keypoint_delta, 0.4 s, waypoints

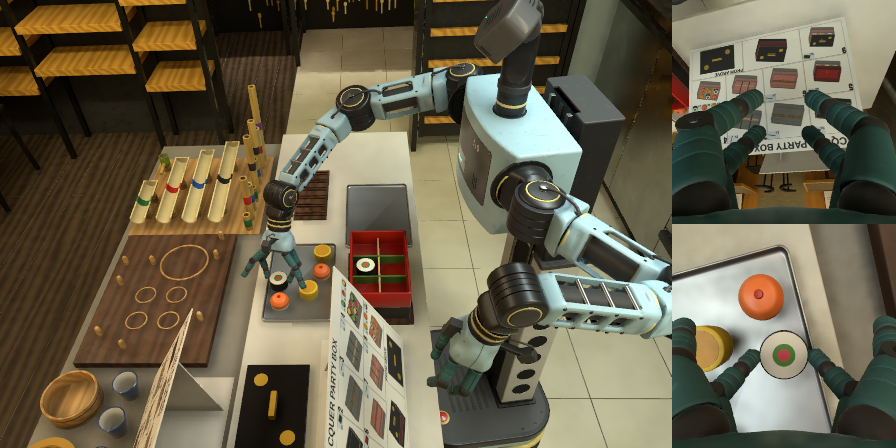R -206 1046 937, -13 89 -44, -96 0 28, 112, tips 18 -79 125, 19 80 124, -19 30 132, -19 -30 132. L 139 778 485, -33 94 8, -24 0 -97, 34, tips 19 25 131, 19 -25 131, -19 -25 131, -19 25 131. Base. Camera 1898, -3 68 73, 100 5 0

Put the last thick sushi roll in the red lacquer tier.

R561441482534499527523501461t500501500i500499500m500496500r500504500 L500500500499500496501500504t500500500i500500500m500500500r500500500 B500500500
